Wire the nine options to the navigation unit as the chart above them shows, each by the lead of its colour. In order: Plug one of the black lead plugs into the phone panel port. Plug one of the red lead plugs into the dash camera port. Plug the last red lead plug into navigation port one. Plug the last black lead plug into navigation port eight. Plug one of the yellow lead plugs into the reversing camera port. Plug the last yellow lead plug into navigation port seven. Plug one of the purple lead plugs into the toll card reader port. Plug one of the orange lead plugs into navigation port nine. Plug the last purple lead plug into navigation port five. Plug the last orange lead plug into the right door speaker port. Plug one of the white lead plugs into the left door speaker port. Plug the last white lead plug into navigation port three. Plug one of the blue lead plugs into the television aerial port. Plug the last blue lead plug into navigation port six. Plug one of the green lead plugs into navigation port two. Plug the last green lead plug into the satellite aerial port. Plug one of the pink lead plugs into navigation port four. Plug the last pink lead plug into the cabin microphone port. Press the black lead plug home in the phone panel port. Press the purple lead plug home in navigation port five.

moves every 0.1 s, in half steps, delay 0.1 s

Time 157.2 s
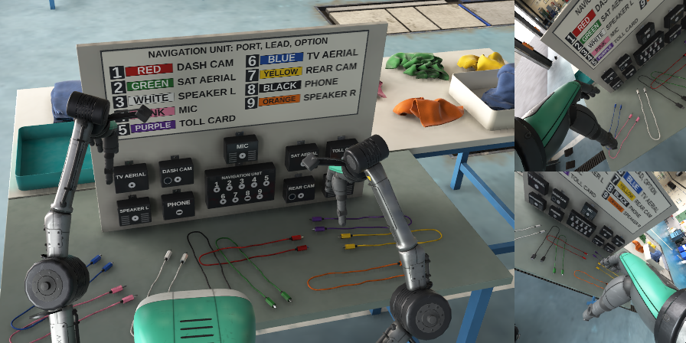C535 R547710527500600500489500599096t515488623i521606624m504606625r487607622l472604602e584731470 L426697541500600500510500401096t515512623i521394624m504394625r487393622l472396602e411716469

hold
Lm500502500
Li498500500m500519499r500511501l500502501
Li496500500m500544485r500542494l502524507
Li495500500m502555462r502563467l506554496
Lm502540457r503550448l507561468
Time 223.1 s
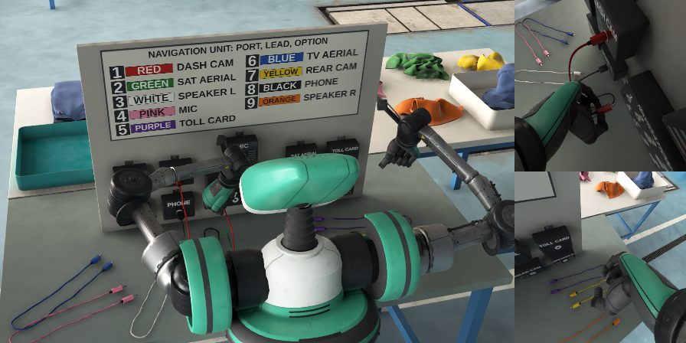C535 R596752624458591500556526579012t517528606i518566607m506543575r490540566l479539560e649734540 L483785620530585543588458523001t518465606i518443607m507455562r490456555l478458550e432723548

L500500502t502490495i502508496
L497500514496500499500
L492500525490498498500i501508496m500500501
L491500529
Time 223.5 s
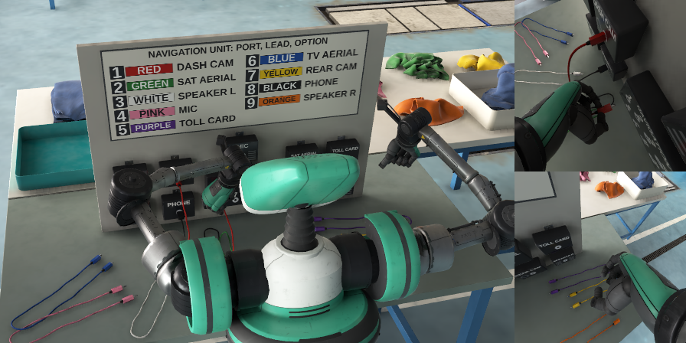C535 R596752624458591500556526579012t517528606i518566607m506543575r490540566l479539560e649734540 L483785621530586542588458524002t518466606i520443608m507455562r490456555l478458550e432724548

L491500527496500499500
L494500515
hold
hold
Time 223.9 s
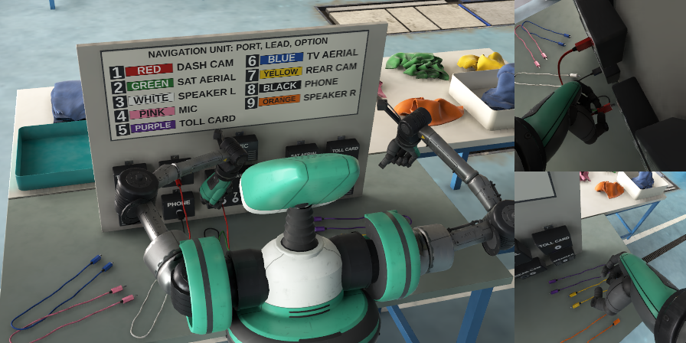C535 R596752624458591500556526579012t517528606i518566607m506543575r490540566l479539560e649734540 L482785626531587539587458526002t518466606i518443608m507455563r490456555l478458550e435725550

L500498500
hold
L500498502500502498500
L500498502
L499498504498502500500
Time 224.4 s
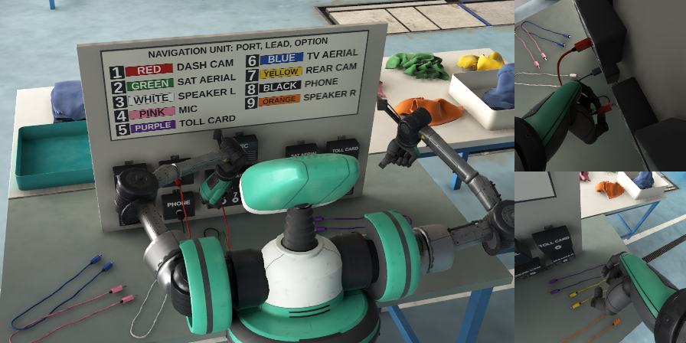C535 R596752624458591500556526579012t517528606i518566607m506543575r490540566l479539560e649734540 L482785627531587539587458525002t518466606i518443608m507455563r490456555l478458550e435725550

L499498506498504500500
L498500508
L499500510
L499500510
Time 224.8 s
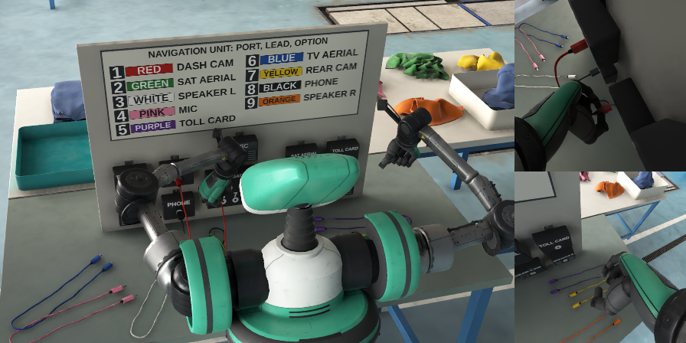C535 R596752624458591500556526579012t517528606i518566607m506543575r490540566l479539560e649734540 L481785628532587537587457524002t518466606i518443608m507455563r490456555l478458550e435725550

L499500512t502487493i502510495l500501501
L499500512t503485492i503512494
L499500512t503484490i503514492
L499500512t504483490i501517489
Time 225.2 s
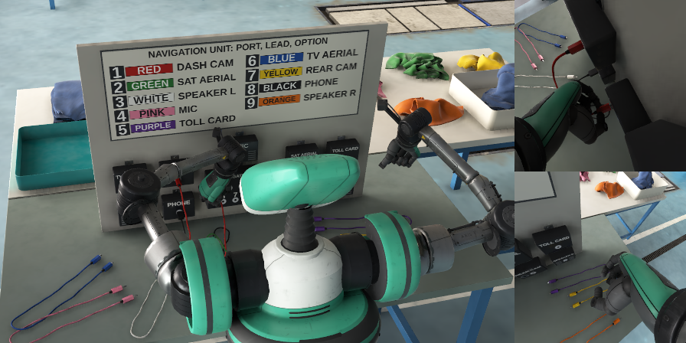C535 R596751623458591500556526579012t517528606i518566607m506543575r490540566l479539560e649734540 L481785629532587538587457524001t517464605i521442608m507455563r490456555l478458551e436725551

L501496513t505483490i498519487
L502496509t506482491
L500496508
L498498510t506483491
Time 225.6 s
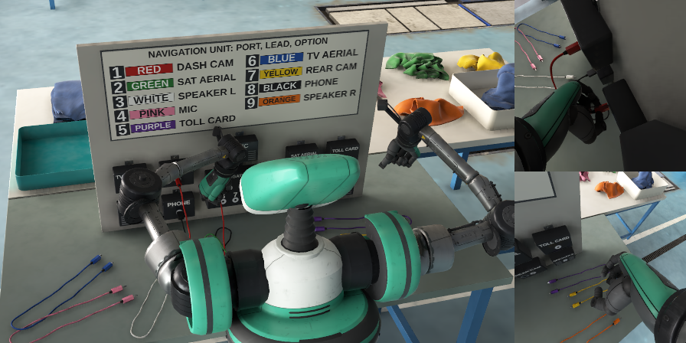C535 R596752623458591500556526579012t517528606i518566607m506543575r490540566l479539560e649734540 L481785630532587538587457524000t516463604i518442608m507455563r490456555l478459551e437725552

L497498512
L499498512
L499498514
hold
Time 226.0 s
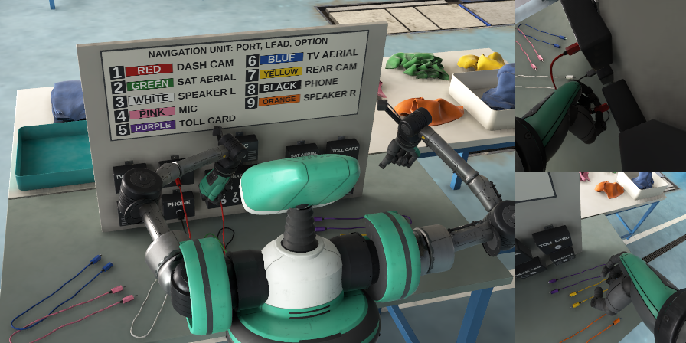C535 R596751623458591500556526579012t517528606i518566607m506543575r490540566l479539560e649734540 L481785630532587537587457524000t516463604i518442608m507455563r490456555l478459551e437725552

L496498516
hold
Lt504483491i504520486
hold
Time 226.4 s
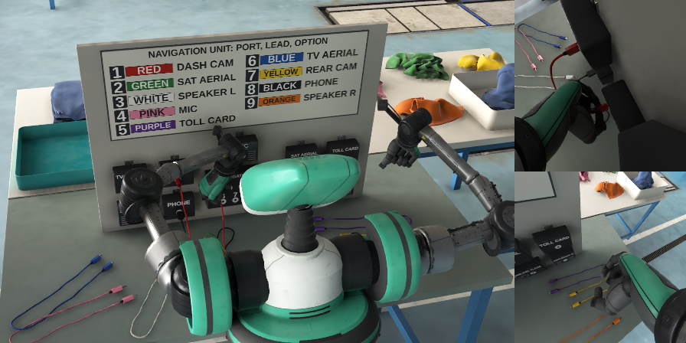C535 R596751623458591500556526579012t517528606i518566607m506543575r490540566l479539560e649734540 L481784630532587537587457524000t516463604i518442608m507455563r490456555l478459551e438725552

hold
hold
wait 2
L498498516
L499500518
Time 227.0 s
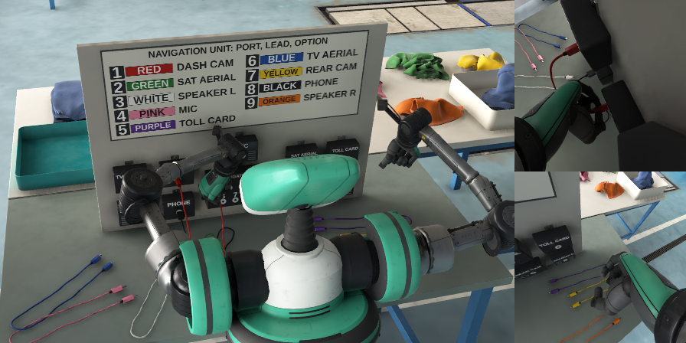C535 R596751623458591500556526579012t517528606i518566607m506543575r490540566l479539560e649734540 L481785630532587538587457524000t515463604i519442609m507455563r490456555l478459551e437725552

L499500518
L499500518
L500500515
L500498515
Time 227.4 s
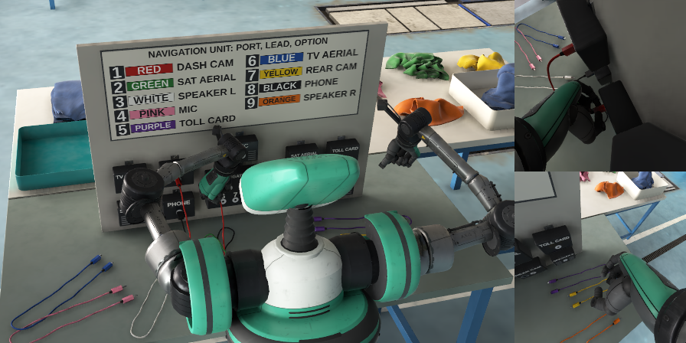C535 R596751623458591500556526579012t517528606i518566607m506543575r490540566l479539560e649734540 L481785632532587537587457524000t514463604i519442609m507455563r490456555l478459551e438726552

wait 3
L498498514
hold
hold
L500498508
L501498504
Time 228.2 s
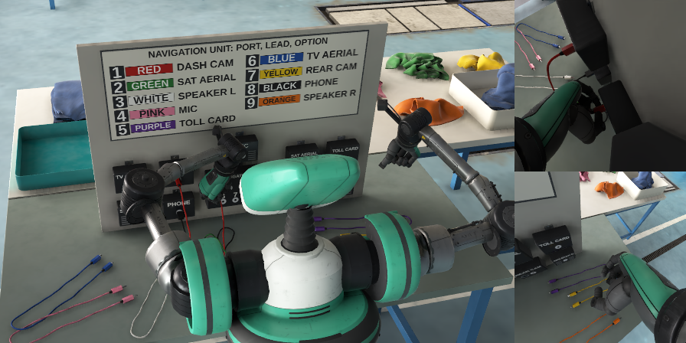C535 R596751623458591500556526579012t517528606i518566607m506543575r490540566l479539560e649734540 L481785632532587538587457524000t514462604i519442609m507455563r490456555l478459551e438726552

L502498500
L503498497t504487493i503516490
L503498497t501495498i501506497
Lt499500500i501500500
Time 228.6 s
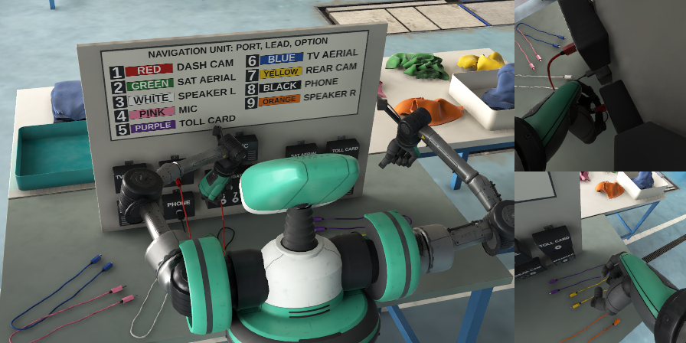C535 R596752624458591500556526579012t517528606i518566607m506543575r490540566l479539560e649734540 L481785631532587538587457524000t516463604i519442609m507455563r490456555l478459551e437725552

Lt499501500i500499500
Lt500502501i500499500
Lt500503500i500499499
Lt500506501i500495499m500501502r500501501l500501501
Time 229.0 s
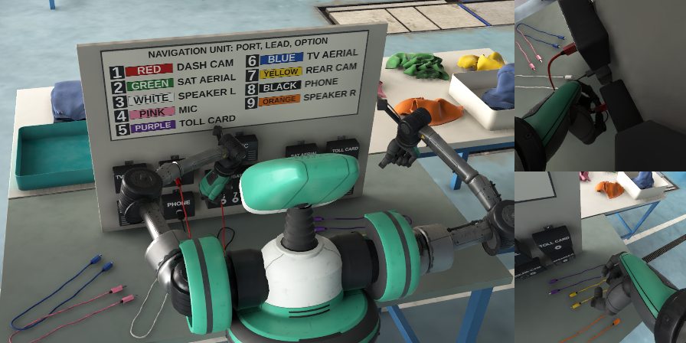C535 R596752624458591500556526579012t517528606i518566607m506543575r490540566l479539560e649734540 L481785631532587538587457524003t515465604i519439609m507455563r490456555l478459551e437725552

Lt501506501i499495499m500501505r500503503
Lt502503501i499497499m500500506r500501505l501502505
Li499500499m500500506r500503505l501501504
L501500496502498500500m500500506r500501507
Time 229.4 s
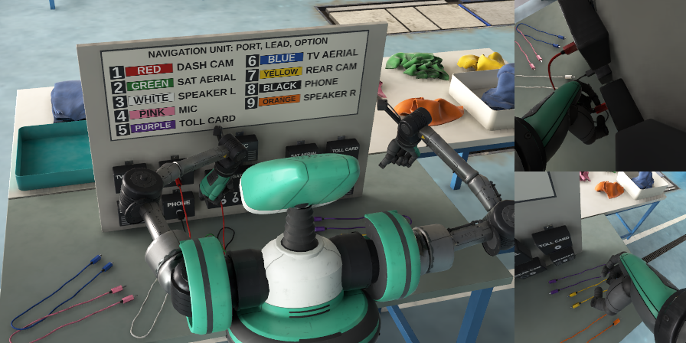C535 R596752624458591500556526579012t517528606i518566607m506543575r490540566l479539560e649734540 L482785631532587538587457524011t516471606i518434608m507456567r490459558l478460553e437725552

L504498484510496502500t501500501m500501505l501500502
L507496471517492504500
L509496465519490505500r500500502l500500502
L508496467517490504500l500500502e486484488
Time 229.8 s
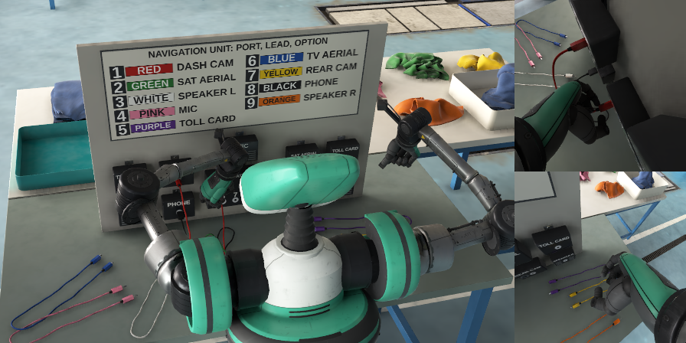C535 R596752624458591500556526579012t517528606i518566607m506543575r490540566l479539560e649734540 L482785628530585544587457524010t517471606i517435608m507457574r490460565l479461557e435724550

L505498481512494503500
Ll501500501
Ll501500501
hold
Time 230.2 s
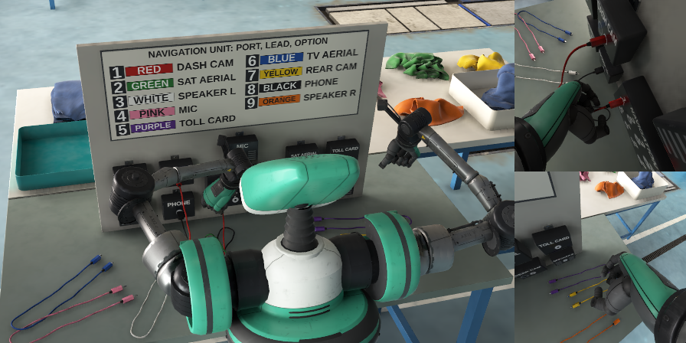C535 R596752624458591500556526579012t517528606i518566607m506543575r490540566l479539560e649734540 L483784624526581553587457524010t517471607i517435608m507457574r490460566l479461559e433722548

Ll500500501
hold
L502492484500500502500t500503500i500498500
L506480460499500506500
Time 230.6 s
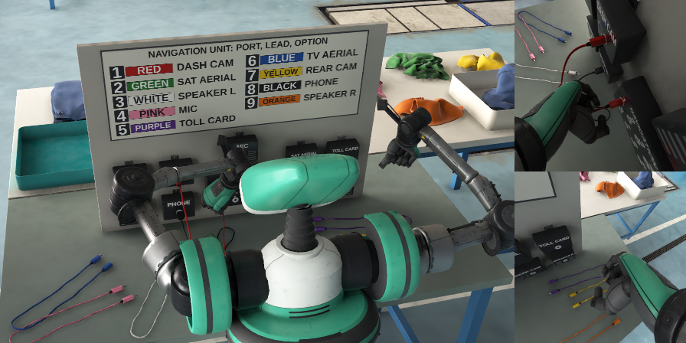C535 R596752624458591500556526579012t517528606i518566607m506543575r490540566l479539560e649734540 L483784624526581553587457524010t517471607i517435608m507457574r490460566l479461560e433722549

L510468436498500508500
L511462422498500508500
L511464414498496510500
L515472409496488509500
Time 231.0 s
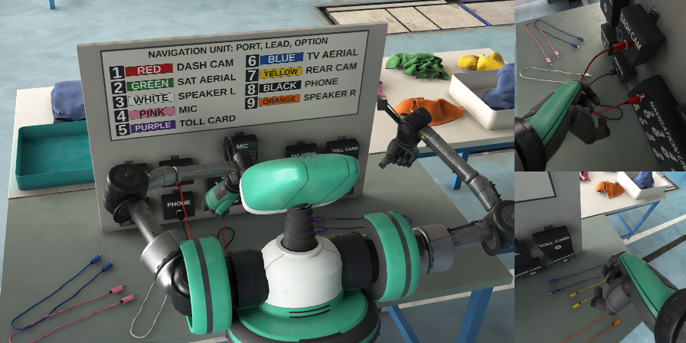C535 R596752624458591500556526579012t517528606i518566607m506543575r490540566l479539560e649734540 L485778610521583552589462524014t517473607i517433608m507457574r490460566l479461560e430718545

Re500500502 L518488404493476511500e518464501
L520506398491460512500e542444506
L518518404491450512500e561438511
L517520418491446510500e563452514
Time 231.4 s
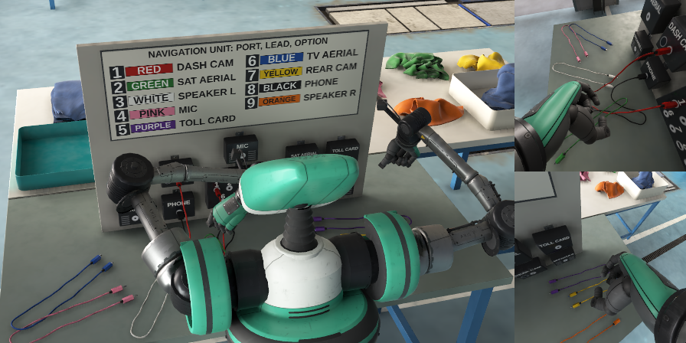C535 R595752624458591500556526579012t517528606i518566607m506543575r490540566l479539560e649734541 L488777590503586551585470544014t517473607i517433608m507457574r490460566l479461560e434711545

L511516439492444508500e549478517
L508512461491442504500e537498518
L505508481493444502500e534490511
L501504494495444503500e529488507
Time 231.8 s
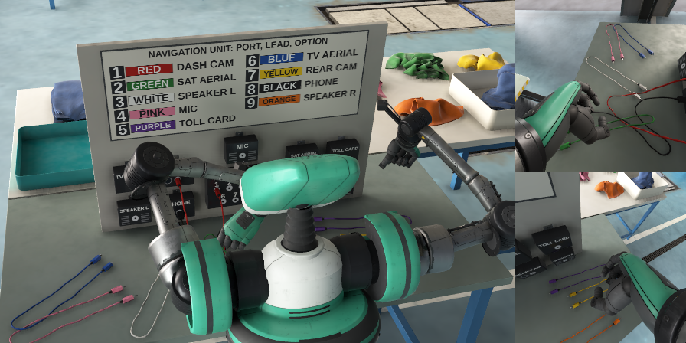C535 R596752624458591500556526579012t517528606i518566607m506543575r490540566l479539560e649734541 L489780578480588543561477576014t517473607i517433608m507457574r490460566l479461560e444705548

L500500500496444501500
L500502502496444499500
L499502504496444499500
L497502503496444501500
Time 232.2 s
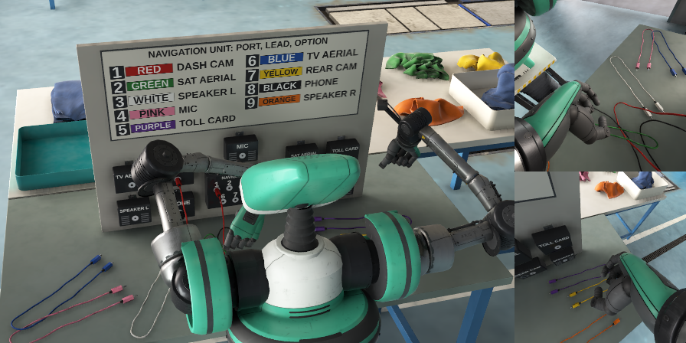C535 R596752623458591500556526579012t517528606i518566607m506543575r490540566l479539560e649734540 L489781577464589529526480595014t517473607i517433608m507457574r490460566l479461560e448705550

L497502503496446501500
L497500503496446499500
L497500503497444497500
L495502503499444498500
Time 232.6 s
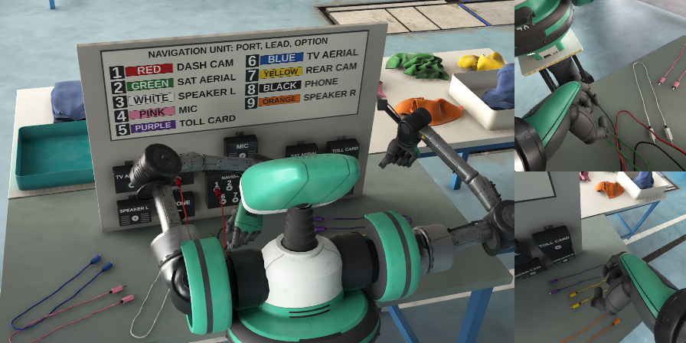C535 R596752624458591500556526579012t517528606i518566607m506543575r490540566l479539560e649734540 L488781577457590509486483598014t517473607i517433608m507457574r490460566l479461560e447708551

L495502503498444500500
L495500503496446499500
L496502501497446497500
L496502501499444498500
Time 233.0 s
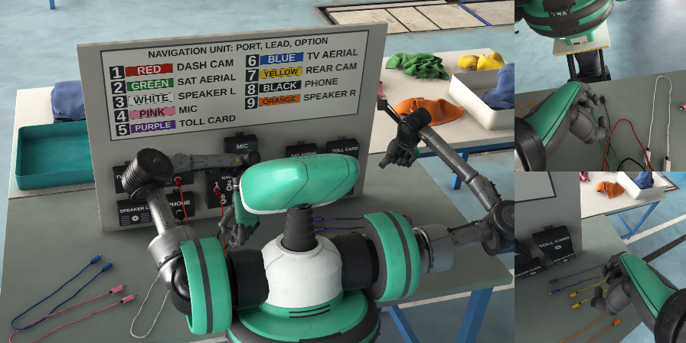C535 R596752624458591500556526579012t517528606i518566607m506543575r490540566l479539560e649734540 L487781577458590489448486584014t517473607i517433608m507457574r490460566l479461560e443711550

L494504499499444496500
L495508495499444496500
L496512491497446495500
L497512489497446495500
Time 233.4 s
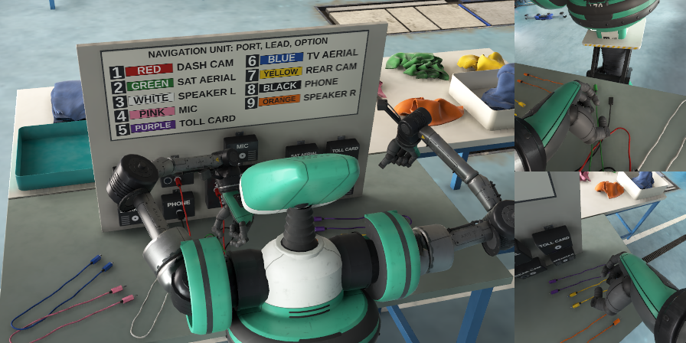C535 R596752624458591500556526579012t517528606i518566607m506543575r490540566l479539560e649734540 L487783576468591473418488557014t517473607i517433608m507457574r490460566l479461560e434712546

L498516485500444494500
L497518481500444494500
L497520479500444494500
L497522479501446494500
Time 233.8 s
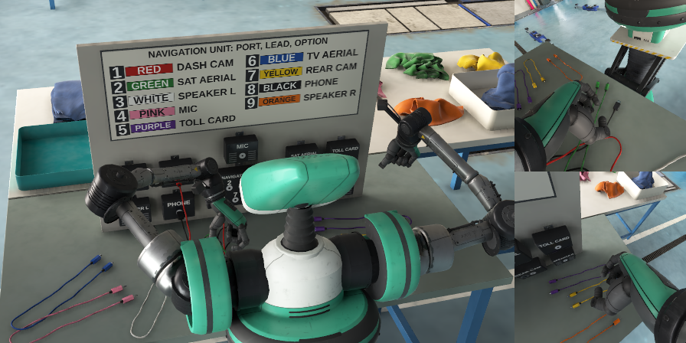C535 R596752624458591500556526579012t517528606i518566607m506543575r490540566l479539560e649734540 L487786572485591461402492520014t517473607i517433608m507457574r490460566l479461560e424714538

L498522477501446494500
L498522477501444494500e442528429
L498522477503444495500e441540423
L496524476503446495500e450536421
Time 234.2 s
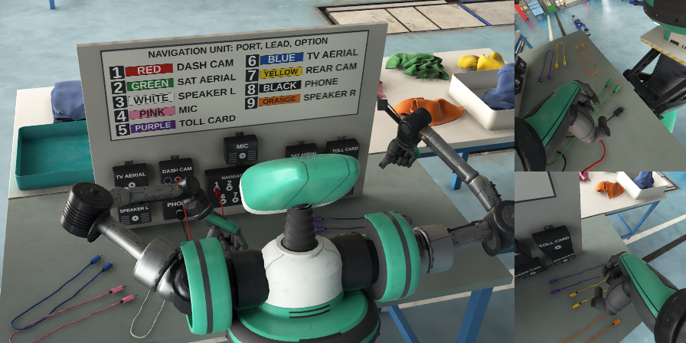C535 R596752624458591500556526579012t517528606i518566607m506543575r490540566l479539560e649734540 L487791568505592460402496479014t517473607i517433608m507457574r490460566l479461560e413717526

L497536479503454495500e466526438
L500564484503468497500e480534466
L502576492502482499500e491540494
L501570496500492500500
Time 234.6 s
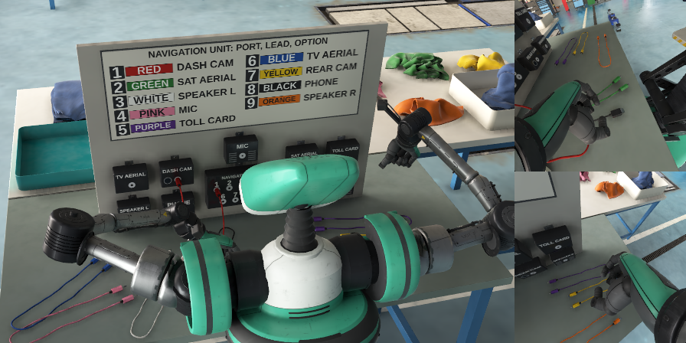C535 R596752623458591500556526579012t517528606i518566607m506543575r490540566l479539560e649734541 L487801564519592466412500452014t517473607i517433608m507457574r490460566l479461560e405724513

L500546500
L499522498
hold
hold
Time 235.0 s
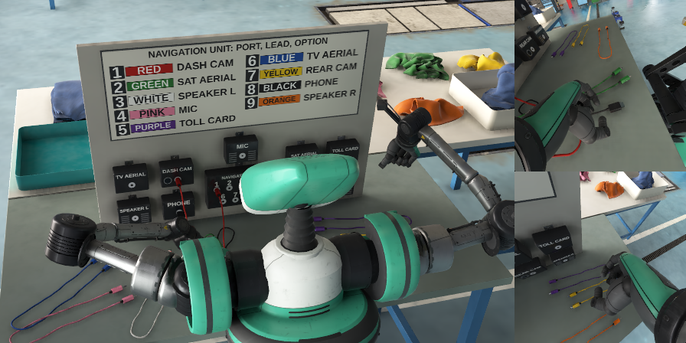C535 R596752624458591500556526579012t517528606i518566607m506543575r490540566l479539560e649734541 L487810564519592466414500450014t517473607i517433608m507457574r490460566l479461560e405729515

L500500500
L508506494500502500500
L520516485500508498500
L526522478500510498500
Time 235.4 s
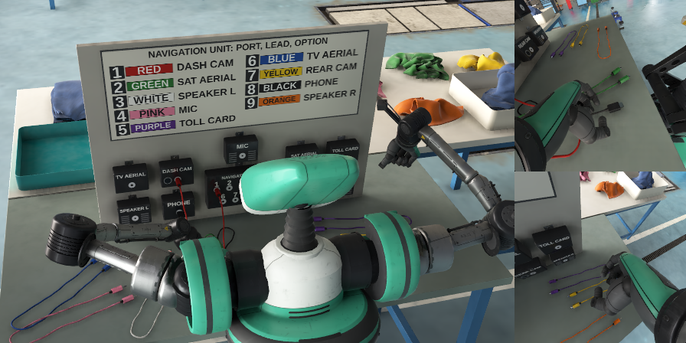C535 R596752624458591500556526579012t517528606i518566607m506543575r490540566l479539560e649734541 L488811563519592466413500451014t517473607i517433608m507457574r490460566l479461560e405729515

L523524481502508500500
L514526487
L506526491500502500500
L501520494
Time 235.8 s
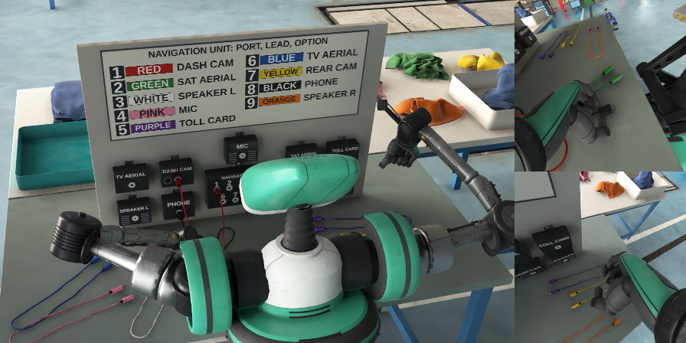C535 R596752624458591500556526579012t517528606i518566607m506543575r490540566l479539560e649734541 L492816560517592466411500455014t517473607i517433608m507457574r490460566l479461560e406731519

L500510498
hold
Lt499495501i500504501
hold
Li500504500
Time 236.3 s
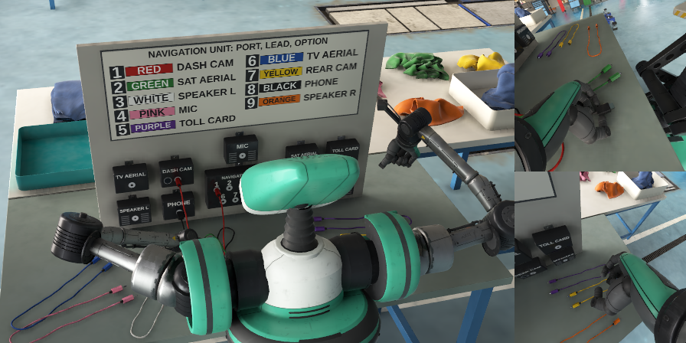C535 R596752623458591500556526579012t517528606i518566607m506543575r490540566l479539560e649734541 L493817560517592465410500456013t518473606i518434607m507457574r490460566l479461560e407732520

Li500505500
Lt499498500
Li500502500
Lt500495498i501505498m500500499r500500499l500500499
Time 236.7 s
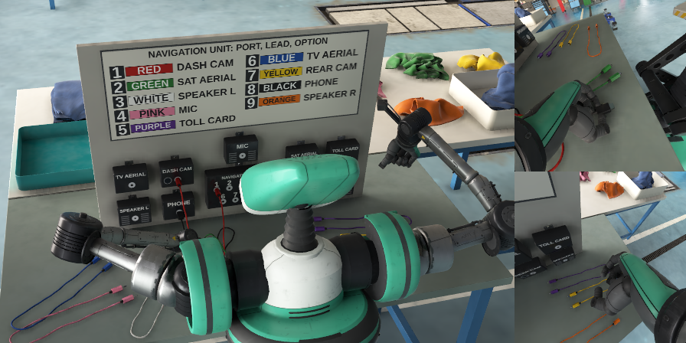C535 R596752623458591500556526579012t517528606i518566607m506543575r490540566l479539560e649734541 L493817560517592466410500455006t518469606i518439607m507457574r490460566l479461560e407732520

Lt501488494i503512493m500500497r500500497l500500497
Lt502482490i504517489l501500497
Li503517490m500500497r500500497
Lt501481490i503519489m500500497r500500497l501499498
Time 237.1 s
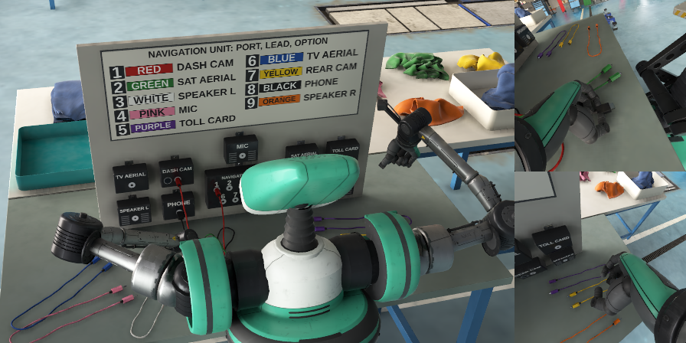C535 R596752624458591500556526579012t517528606i518566607m506543575r490540566l479539560e649734541 L493817560517592466410500455005t519468605i519439607m507457571r490460564l479461557e407732520

Lm500500497r500500497l500500498
Lm500500497r500500497l500500498
Lm500500497r500500497l500500498
hold
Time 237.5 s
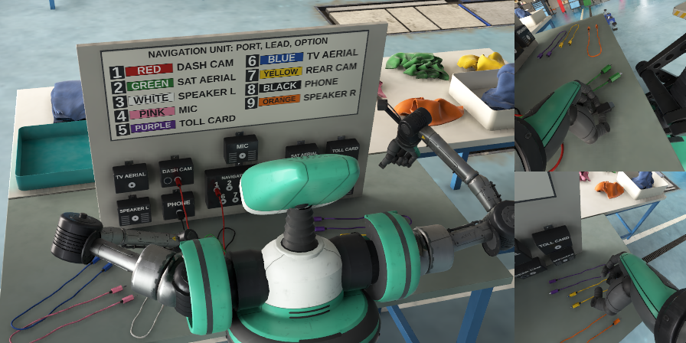C535 R596752623458591500556526579012t517528606i518566607m506543575r490540566l479539560e649734541 L493817559518592466410501456005t520468606i518439607m507457568r490460561l479460555e407732520

L498490500m500500497r500499497l500499498
L498466500
L500440502500502500500t500482490i504517490m500499498l500499498
L499426504498508500500t499487493i503514493m500499498r500499498l500499498
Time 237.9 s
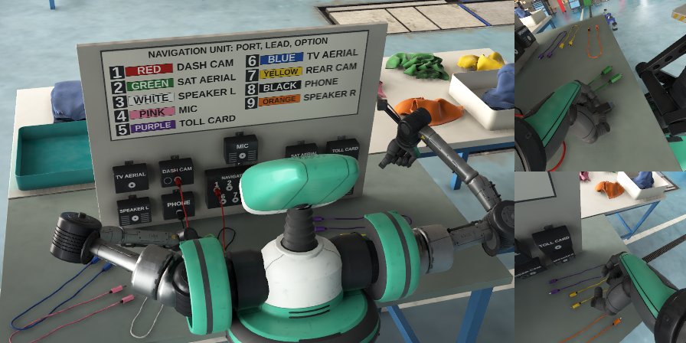C535 R596752624458591500556526579012t517528606i518566607m506543575r490540566l479539560e649734541 L493814560518592465410500455005t520468606i518439608m507456564r490460557l479459552e406731519

L498428510498520500500i503513493
L497444520500538502500t500485492i503515491m500499499r499498499
L497456526500550502500t501484491i501516490
L499460529498554500500t501482490i502518488
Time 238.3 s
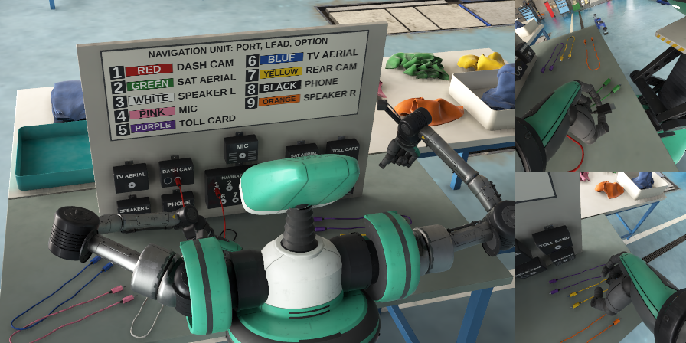C535 R596751623458591500556526579012t517528606i518566607m506543575r490540566l479539560e649734541 L492800561512592463405500469005t518468606i520439608m507455562r490458556l478458551e407726519

L497462528498554500500r500499500
L497462526498554500500t501482489
L497464526500554500500t502481488i504519487
L497464526500554500500
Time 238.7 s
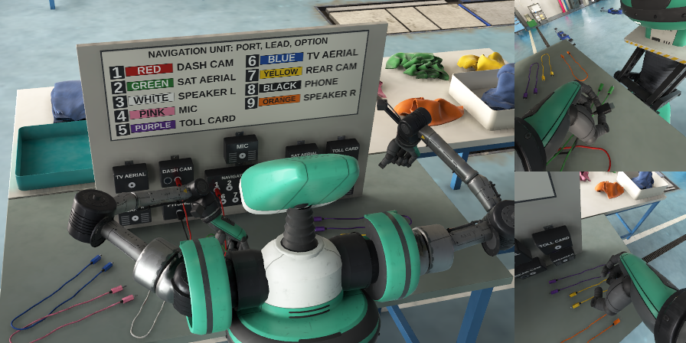C535 R596752624458591500556526579012t517528606i518566607m506543575r490540566l479539560e649734541 L491792567497592461400500508006t518468607i518439608m507455562r490457556l478458550e415725532

L500466525500554500500
L502468523500554502500
L507474520500554502500e563486551
L512480518500554502500
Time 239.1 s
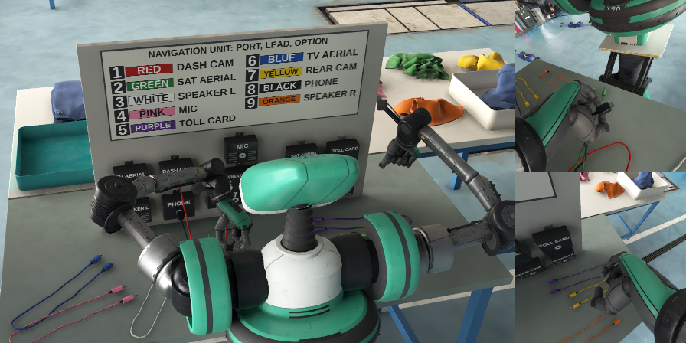C535 R596752624458591500556526579012t517528606i518566607m506543575r490540566l479539560e649734541 L490785573482592466411500546006t519468607i518439608m507455562r490457556l478458550e425724543

L515484514500554500500
L520488511500556500500t500485491i504516490
L522494510500556502500t499489494i502512493m500500499r500499499l500499499
L527498509500554502500t499490494i502511493l500499500
